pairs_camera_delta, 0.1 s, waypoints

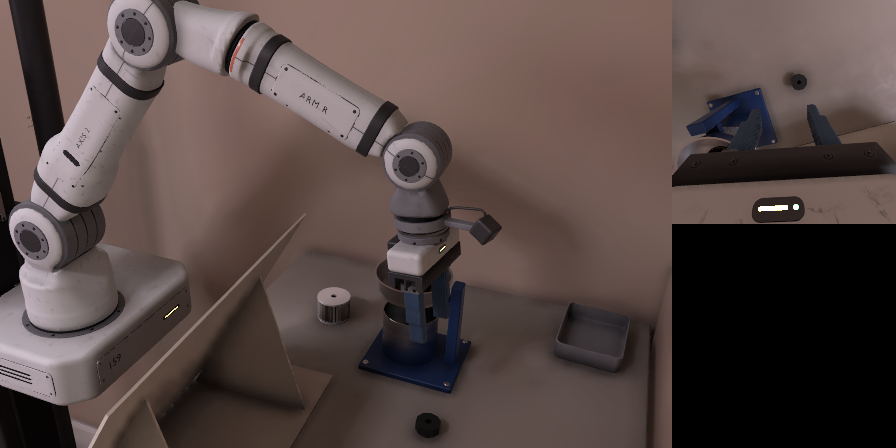R 122 126 886, 12 92 37, -55 37 -75, 56. Base. Camera 1499, 1 -90 -44

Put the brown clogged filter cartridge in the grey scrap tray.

position x=-1 y=-48 z=+22 rotation rx=-4.0 ry=-0.7 rz=-8.7 grip=+13 | base forward=+0 left=+0 turn_left=+0.1
